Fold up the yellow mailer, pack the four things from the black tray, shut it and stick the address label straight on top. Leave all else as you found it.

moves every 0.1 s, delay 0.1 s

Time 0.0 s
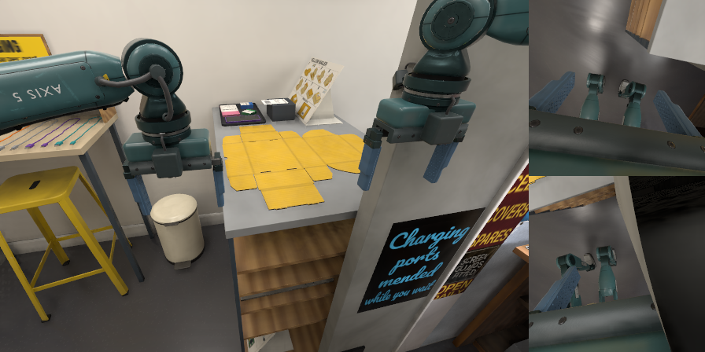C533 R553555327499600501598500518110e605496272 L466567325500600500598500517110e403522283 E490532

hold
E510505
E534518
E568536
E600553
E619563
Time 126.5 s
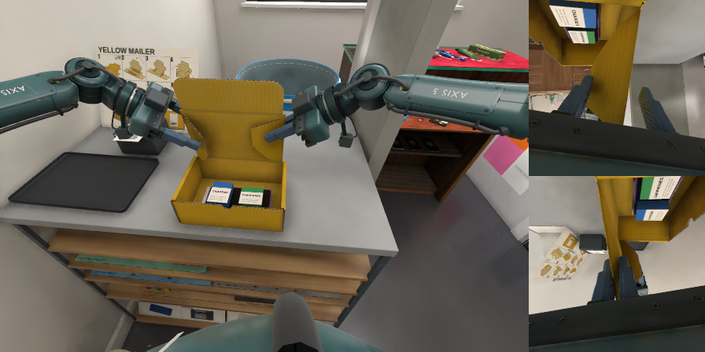C544 R500572355420555524493531405007e600533291 L465573356583555512507469595064e380540283 E506543

R499506489514499499500 L496503489513499499496
R499504493508499499500 L481494490503498503500
L465482491493497507521
R500502499 L465472497488497510500
L475468504486497512500
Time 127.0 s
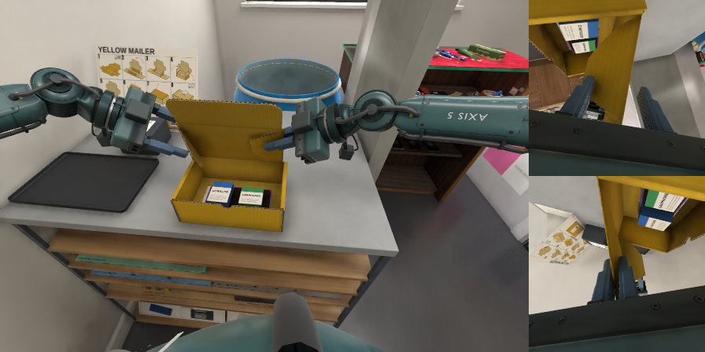C544 R499574351420551533494547412007e602531289 L458570351580556520506459591063e375539275 E506543

L489462512485497513500e518472524
L500460518485497513500
L512462517487497514500
L523471511488498513500
L535483503491498512500
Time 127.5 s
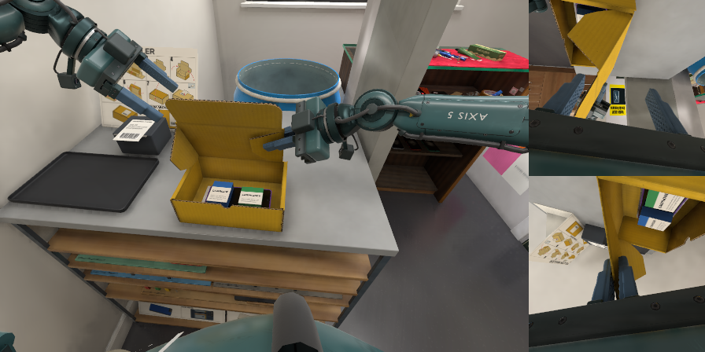C544 R499573351420551532494547412007e602531289 L454550357563577506507486599085e388523290 E506543

L545492497493499512500
L548497493494499511500
L545498491495499510500e534479516
L532504485497499507500
L519511478499500503500
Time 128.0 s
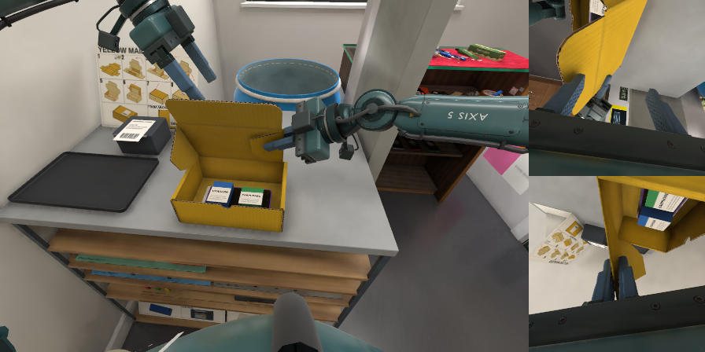C544 R499573351420551532495547412007e602532289 L475547355548588498507499600085e402515298 E506543

L508518476499500500500
L505522477
L503528482
L502532488500500500491
L501535495
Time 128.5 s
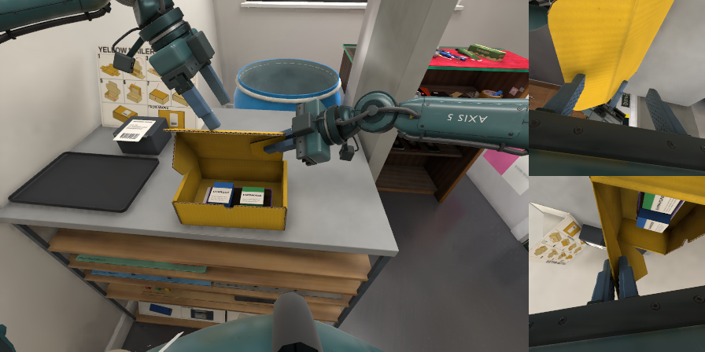C544 R500574351420551531497548412008e602532289 L480555345545589497507500600085e399516296 E506543

L501535500500500500471
L500532503
L500528504
L500518503
hold
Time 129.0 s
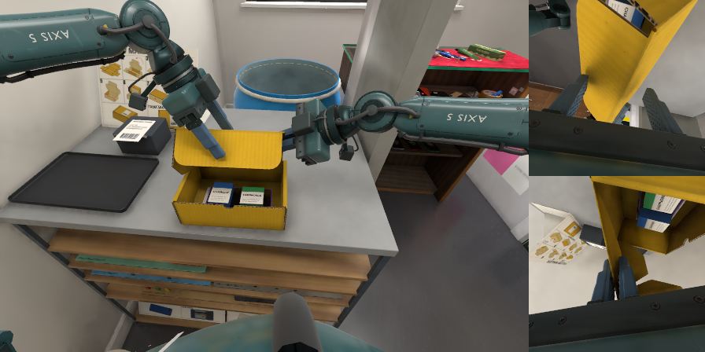C544 R499574351420551532496548412008e602532289 L480570344545589496507501600072e397522298 E506543

L499503501
hold
hold
hold
R500500501499501500540
R500500501499501500540
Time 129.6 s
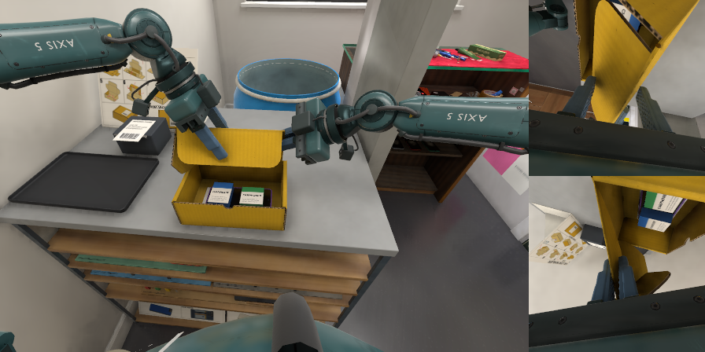C544 R499574351420551532495548412007e602532289 L480572344545589497507500600057e397522298 E506543

R499500501500501500540
R499500501500501500540 L499502500499500500500
R499500500500500500540
R500500500500500500538
hold
